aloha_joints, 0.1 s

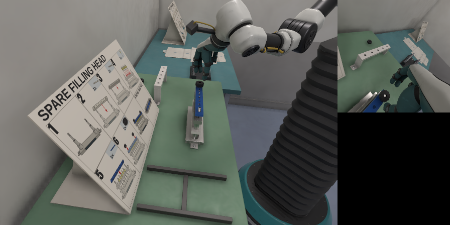R joints 53 -1 48 -37 -114 105, 561 -330 173, 1 -1 -100, -43 -90 0, 44, tips 15 17 124, 24 76 126, 7 77 125, -10 40 65, -21 39 59. Torso joints 436. Base. Camera 1064 104 470, -52 -62 -59, -79 61 6
[0.929, -0.009, 0.838, -0.649, -1.988, 1.828, 0.46, 0.015, 0.017, 0.124, 0.024, 0.076, 0.126, 0.007, 0.077, 0.125, -0.010, 0.040, 0.065, -0.021, 0.039, 0.059, 0.436, 0.000, 0.000, 0.000]

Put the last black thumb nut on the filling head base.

[0.936, -0.006, 0.821, -0.643, -1.979, 1.832, 0.47, 0.015, 0.017, 0.124, 0.024, 0.076, 0.126, 0.007, 0.076, 0.125, -0.010, 0.040, 0.066, -0.021, 0.039, 0.059, 0.436, 0.005, -0.006, 0.034]
